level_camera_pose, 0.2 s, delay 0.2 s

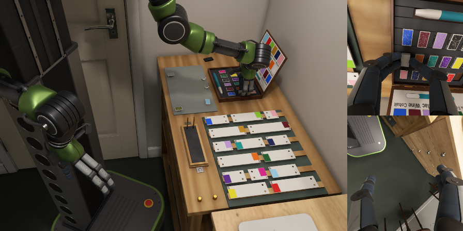R -207 684 434, 32 93 -17, 82 -36 -44, 126, tips 0 -75 146, 12 74 147, -12 74 147. L 315 856 996, 0 100 0, -15 0 99, 15, tips 0 17 145, 12 -16 146, -12 -16 146. Base. Camera 1708, 2 71 70, 100 -2 0
R448671358532593483582464456126t500500500i500500500m500500500 L579714499500600500485500599015t500500500i500500500m500500500 B500500500

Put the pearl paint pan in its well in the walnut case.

R448671359 L579714499500600500485500599019t500502500i500497500m500497500
